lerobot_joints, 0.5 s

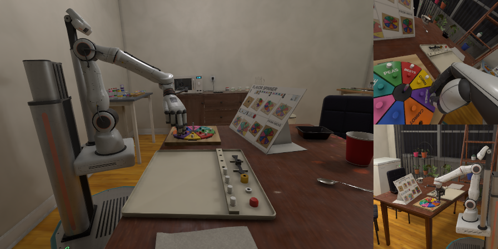R joints 6 -12 131 -63 73 82, 432 -168 55, 1 -1 -100, 6 -100 1, 6, tips 21 52 176, 34 77 178, 9 80 178, -15 61 80, -31 59 72. Torso joints 286. Base. Camera 214 -1045 336, 27 93 -26, 96 -29 -4
{"j1.pos": 5.7, "j2.pos": -11.9, "j3.pos": 130.9, "j4.pos": -63.2, "j5.pos": 72.8, "j6.pos": 82.3, "grip.pos": 4, "thumb_x.pos": 20.6, "thumb_y.pos": 51.8, "thumb_z.pos": 175.8, "index_x.pos": 33.9, "index_y.pos": 77.3, "index_z.pos": 178.1, "middle_x.pos": 8.6, "middle_y.pos": 80.1, "middle_z.pos": 177.6, "ring_x.pos": -14.7, "ring_y.pos": 60.6, "ring_z.pos": 79.6, "little_x.pos": -31.0, "little_y.pos": 59.2, "little_z.pos": 72.2, "t1.pos": 285.8, "forward.pos": 0.0, "left.pos": 0.0, "turn_left.pos": 0.0}

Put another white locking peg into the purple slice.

{"j1.pos": 18.1, "j2.pos": -10.8, "j3.pos": 125.5, "j4.pos": -60.0, "j5.pos": 66.1, "j6.pos": 70.1, "grip.pos": 22, "thumb_x.pos": 21.6, "thumb_y.pos": 39.0, "thumb_z.pos": 176.3, "index_x.pos": 33.8, "index_y.pos": 91.0, "index_z.pos": 178.0, "middle_x.pos": 8.7, "middle_y.pos": 92.0, "middle_z.pos": 177.4, "ring_x.pos": -14.3, "ring_y.pos": 58.9, "ring_z.pos": 87.8, "little_x.pos": -30.5, "little_y.pos": 56.3, "little_z.pos": 77.8, "t1.pos": 285.8, "forward.pos": 0.0, "left.pos": 0.0, "turn_left.pos": 0.0}
